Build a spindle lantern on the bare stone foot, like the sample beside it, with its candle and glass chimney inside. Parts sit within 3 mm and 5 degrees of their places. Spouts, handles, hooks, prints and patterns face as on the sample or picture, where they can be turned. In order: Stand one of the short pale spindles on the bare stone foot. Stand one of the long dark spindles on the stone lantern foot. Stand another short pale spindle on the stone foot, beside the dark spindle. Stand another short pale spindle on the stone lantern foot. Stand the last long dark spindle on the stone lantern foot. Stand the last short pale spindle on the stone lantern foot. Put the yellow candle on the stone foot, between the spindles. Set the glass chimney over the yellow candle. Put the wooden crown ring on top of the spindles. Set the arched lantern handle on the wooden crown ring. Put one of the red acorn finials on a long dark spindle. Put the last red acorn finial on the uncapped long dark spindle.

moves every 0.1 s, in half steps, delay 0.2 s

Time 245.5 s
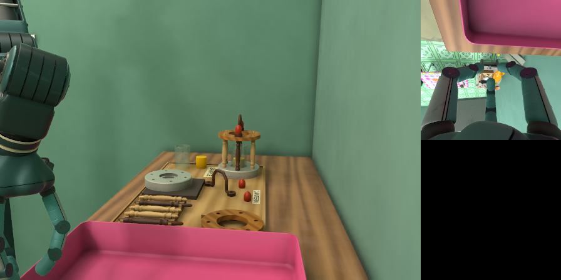C512 R443566360514595474581474447030t500476652i520512653m480512653e412503420

R584502567491526479500
R575504577495528480500
R567504584499528481500
R558506587503528482500
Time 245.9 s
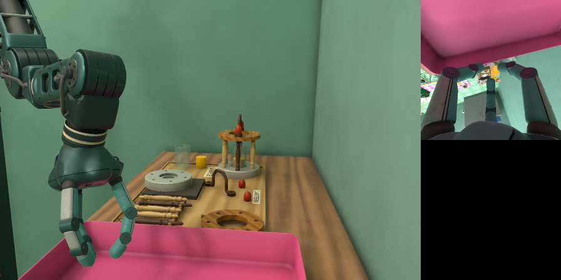C512 R463567374522590463563458435030t500476652i520512653m480512653e416510431

R550506594506528485500
R543506598508528486500
R536508600509526488500
R527510602513526491500
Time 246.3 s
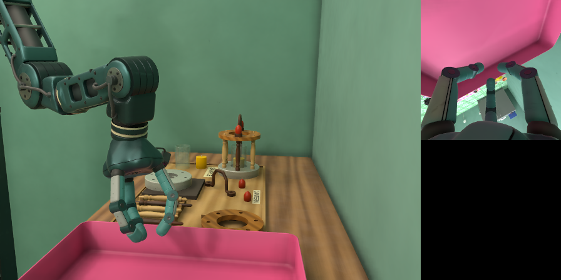C512 R475568394524589461542454422030t500476652i520512653m480512653e416516442

R520510605514526493500
R514510605516524494500
R510510604516524496500
R504512604517522498500
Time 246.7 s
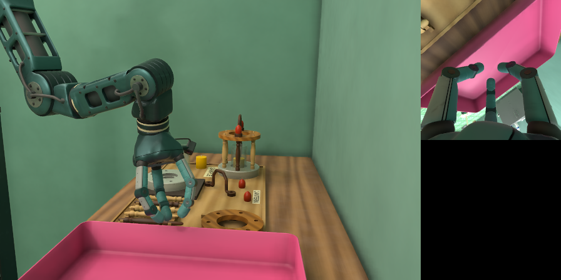C512 R480570418522591465524461411030t500476652i520512653m480512653e413520452

R499512605518520501500
R494512604520520503500
R490512603520520503500
R485514604519520505500
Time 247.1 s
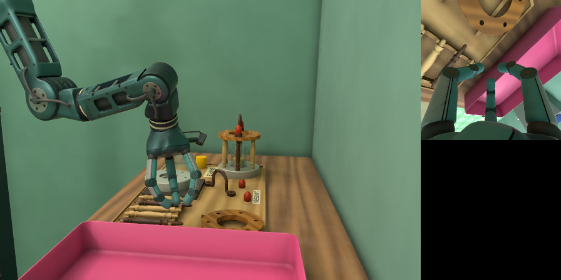C512 R480573444515596476507474404030t500476652i520512653m480512653e410523460

R483514603521518507500
R480516602520516509500
R476518599520516509500
R476522593520514509500
